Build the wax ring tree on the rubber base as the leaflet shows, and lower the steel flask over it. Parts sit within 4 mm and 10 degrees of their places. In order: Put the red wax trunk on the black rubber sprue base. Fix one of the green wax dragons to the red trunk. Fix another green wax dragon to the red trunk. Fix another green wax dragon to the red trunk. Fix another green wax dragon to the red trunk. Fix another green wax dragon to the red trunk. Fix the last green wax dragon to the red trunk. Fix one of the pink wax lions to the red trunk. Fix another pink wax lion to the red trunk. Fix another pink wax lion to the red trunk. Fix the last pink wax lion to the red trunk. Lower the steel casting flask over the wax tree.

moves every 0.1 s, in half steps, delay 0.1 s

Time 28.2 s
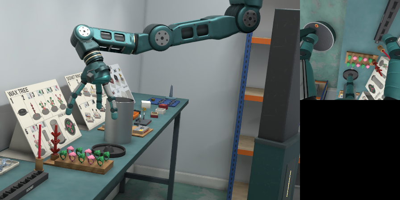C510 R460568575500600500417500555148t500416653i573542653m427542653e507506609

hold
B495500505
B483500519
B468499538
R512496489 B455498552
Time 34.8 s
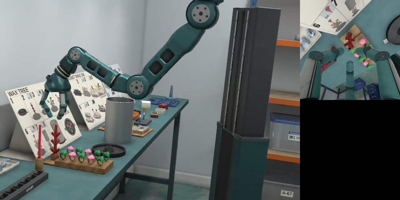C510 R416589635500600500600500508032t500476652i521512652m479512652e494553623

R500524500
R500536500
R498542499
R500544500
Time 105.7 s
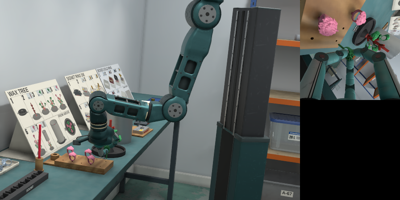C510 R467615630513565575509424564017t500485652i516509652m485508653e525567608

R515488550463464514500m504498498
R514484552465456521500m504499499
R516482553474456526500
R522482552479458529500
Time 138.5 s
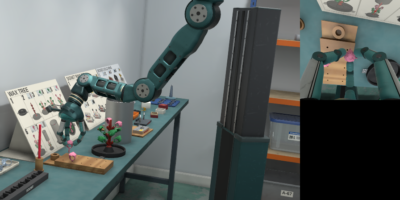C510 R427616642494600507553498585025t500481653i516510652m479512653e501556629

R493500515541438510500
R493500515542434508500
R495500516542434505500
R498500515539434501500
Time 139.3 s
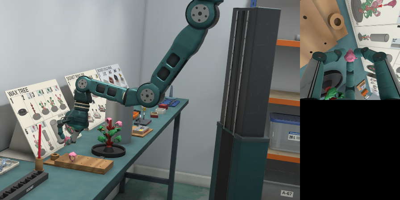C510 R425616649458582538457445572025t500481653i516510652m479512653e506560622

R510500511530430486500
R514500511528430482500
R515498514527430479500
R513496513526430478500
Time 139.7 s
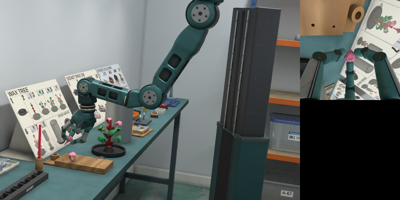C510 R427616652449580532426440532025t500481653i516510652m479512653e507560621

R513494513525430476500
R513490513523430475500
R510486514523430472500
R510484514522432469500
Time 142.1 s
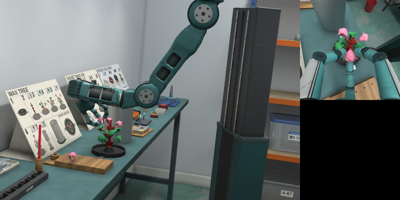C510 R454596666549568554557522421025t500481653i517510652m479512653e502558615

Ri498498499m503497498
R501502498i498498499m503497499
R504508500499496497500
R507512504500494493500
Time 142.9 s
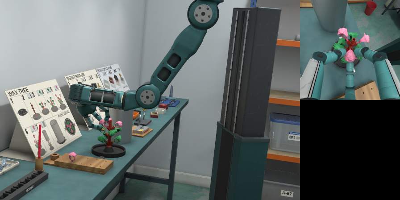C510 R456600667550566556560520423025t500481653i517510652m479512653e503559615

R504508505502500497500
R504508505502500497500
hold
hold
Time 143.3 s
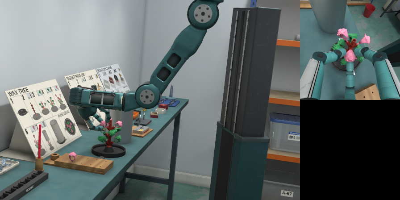C510 R457601669552564557561520423025t500481653i517510652m479512653e503559615

hold
Rt500499500i501501500m499501500
hold
Rt500499500
Rt500499500i501501500m499501500
Rt500499500
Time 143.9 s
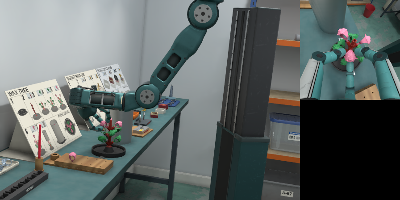C510 R457601669552564557561520423028t500480653i518510652m478513653e503559615

Rt500499500
Rt500499500
Ri501501500m499501500
Rt500499500
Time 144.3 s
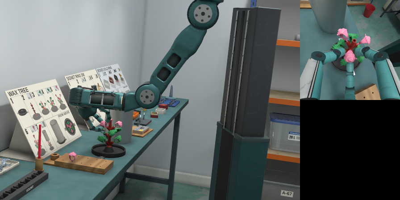C510 R457601669552564557561520423030t500479653i519511652m477513653e503559615

hold
Rt500499500i501501500
Rm499501500
R498500499t500497500i502501501
R492490490
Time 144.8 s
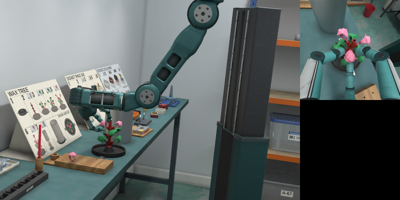C510 R457601669552564557561520423033t500477653i520512652m476514653e503559615

R484480480i502501500
R478476474500502500500
R476480471497502505500
R474498459489504517500
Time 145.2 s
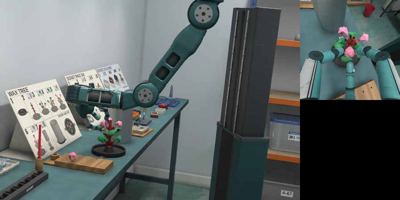C510 R453597664551564557560520423036t500475653i522513652m475514653e499557614

R469516445479506529500
R462528426466510542500
R457536411458512551500
R457540404453514551500
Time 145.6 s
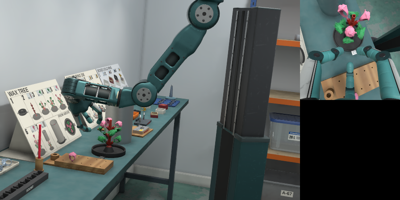C510 R447601652539581543552519417037t500475653i522513652m475514653e500557612

R459538405451516547500
R466530416456514539500
R474526433463512531500
R483522456474508519500
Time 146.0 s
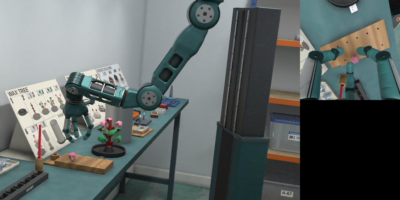C510 R437609631510599509539504408037t500475653i522513652m475514653e504560611

R492518476484504511500
R496508488
R499502497499502502500
R500500500
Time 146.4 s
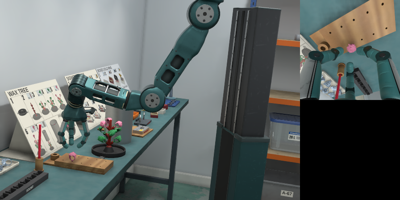C510 R435613623500600495535495406037t500475653i522513652m475514653e507561611

hold
Rt500502500i503502500m505497500
hold
hold
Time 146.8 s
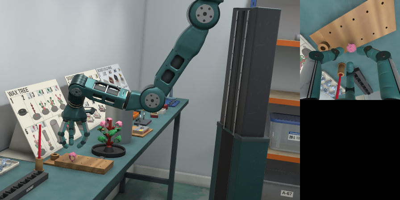C510 R435613624499600495534495406036t500476653i523514652m477513653e507561611

hold
hold
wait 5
R498512499
R499524497
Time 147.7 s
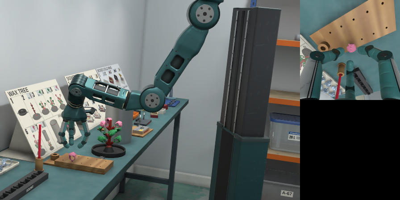C510 R435613624499600495534496406034t500477653i525515652m480512653e507561611

R499530497
R499530497
R501528498
R500524500
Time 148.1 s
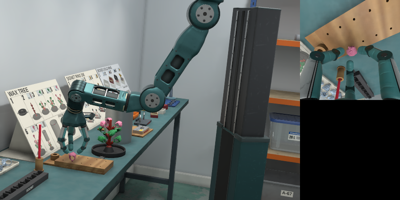C510 R434620623500600495534495406034t500477653i525515652m480512653e507561611

R500514500
hold
hold
hold
Rt500506500i496498500m505497500
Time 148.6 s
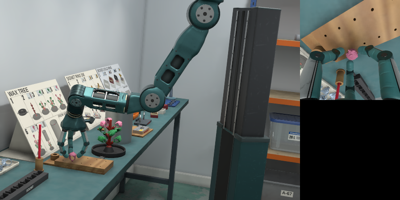C510 R434622623499600495534496406034t500477653i525515652m480512653e507561611

hold
Rt500506500i496498500m505497500
Rt500506500i496497500m506497500
Rt500503499i497498499m504498498
Rt500502498m504498497
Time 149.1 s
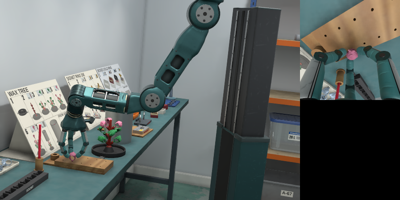C510 R434622623499600495534496406025t500482653i523513653m484510654e507561611

hold
R500498500
R500486500
R499472502
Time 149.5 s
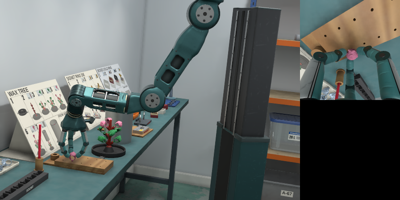C510 R434622623500600495534495406025t500482652i522513653m484509653e507561611

R503460507
R508452517498502499500
R522446540496504495500
R535438565493504493500
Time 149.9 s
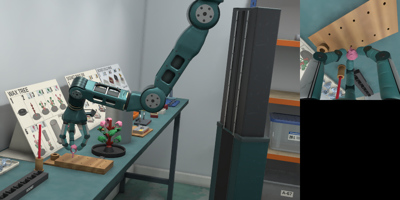C510 R435614625500600495534495406025t500482652i522513653m484509652e507561611

R543434582494504494500
R546432591495502497500
R551428592
R553426588497500501500
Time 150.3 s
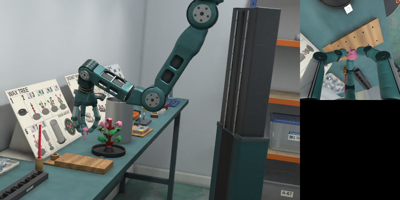C510 R445598644503599490531489405025t500482652i522513653m484509652e509562620

R553430588501500503500
R554440589504498505500
R555460585507498504500
R549480576508498503500i496498498m503499499
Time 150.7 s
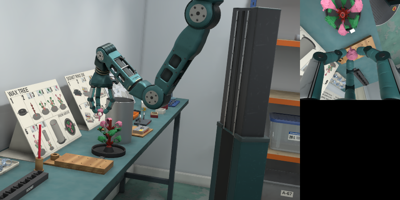C510 R455584662500600490532491406025t500482652i522513653m484509652e511561627

R537496561509496501500
R525506542507496500500
R512514522
R503518507503500499500
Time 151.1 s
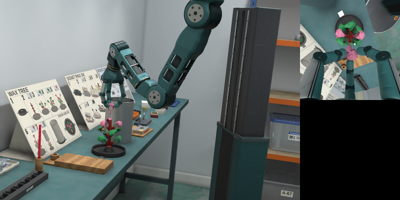C510 R464582676498600495534496406025t500482652i522513652m484509653e515562631

R500512500
R500504500
hold
hold
R496508500499504497500
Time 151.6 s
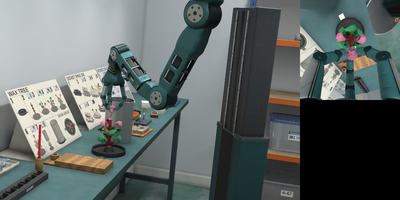C510 R464585677499600497534497406025t500482652i522513652m484509653e516563630

R494514498497506493500
R496516500
R498516499499502497500
R501514498
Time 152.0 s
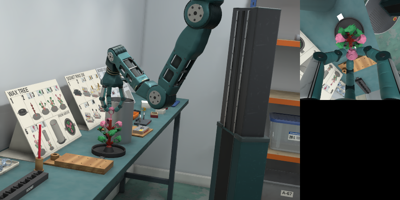C510 R463588677502600495531495405025t500482652i522513652m484509653e515562631

R501512498
R500512500
R500510500
R500506500
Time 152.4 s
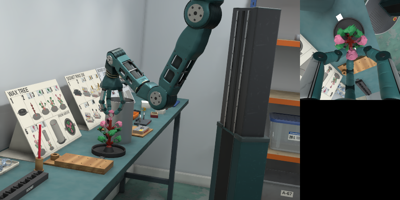C510 R463591677502600495531495405025t500482652i522513652m484509653e516563630

hold
hold
Rt500499500i501501500m499501500
hold
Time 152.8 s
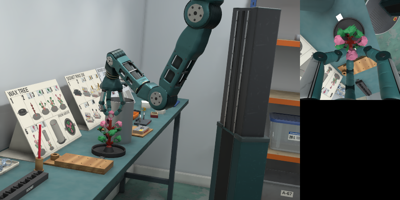C510 R463591677502600495531495405025t500482652i522513652m484509653e516563630

Rt500499500
Rt500499500i501501500m499501500
Rt500499500
Rt500499500
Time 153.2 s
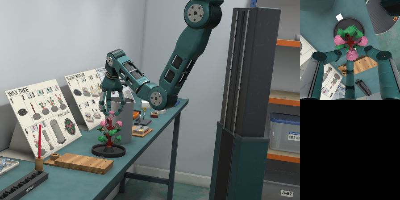C510 R463591677502600495531495405028t500481652i523514652m482510653e516563630

Rt500499500i501501500
Rm499501500
Rt500499500i501501500
Rt500499500i502501500
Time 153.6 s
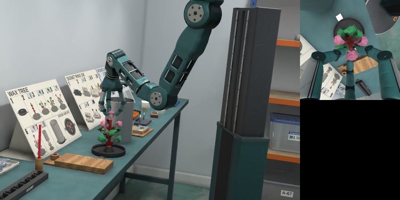C510 R463591677502600495531495405030t500480652i525514652m482511653e516563630

Rt500499500
Rt500499500m499501500
R500498500t500495500i497498500m496502500
R499484502t500490500i501501500m492505500
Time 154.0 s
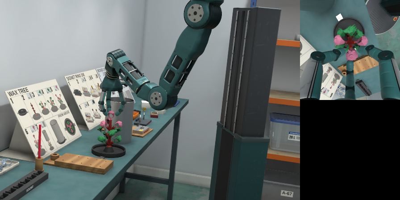C510 R463591677502600495531495405034t500477652i526515652m480512653e516563630

R499468502t500485500i507504500m488507500
R498456506t500483500i512507500m485509500
R499454513t500482500i515509500m484509500
R497456541500504500500t500482500i516509500m484509500
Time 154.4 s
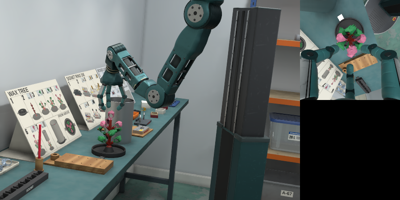C510 R463582678502600496531495405066t500458653i535520652m464521653e513561633

R500464571502506501500t500482500i516509500m484509500
R505472600502506501500t500482500i516510500m484510500
R509480620504506500500t500482500i516510500m483510500
R519486623504508500500t500483500i516510500m484510500
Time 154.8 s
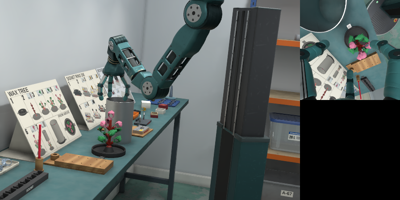C510 R463576695501600496527496404106t500438653i553530653m447530653e509556642

R526490619504508500500t500485500i516509499m484509499
R527500598505508503500t500489500i513507499m488507499
R527508577505506503500t500491500
R518516547
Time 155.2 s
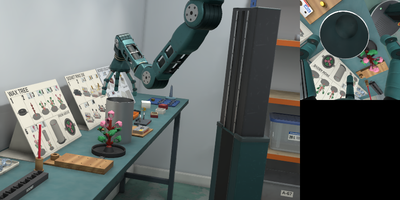C510 R468576719500600498521498402147t500419653i571541652m429541653e508548655

R509520523
R503514507503502499500
hold
R498500499
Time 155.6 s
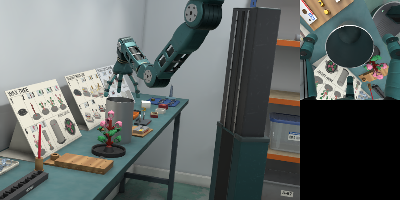C510 R470579724500600500520500402148t500415653i573542652m427542652e509547658

hold
R500502500
R500514500
R500526500499500502500
R500536500
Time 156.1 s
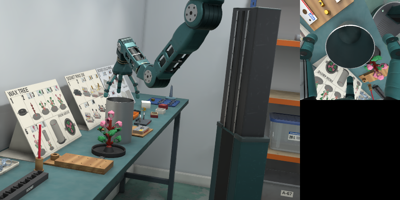C510 R470580724500600500520500402148t500415653i573542652m427542652e510547658

R500540500
R500536500
R498528499
R499516497
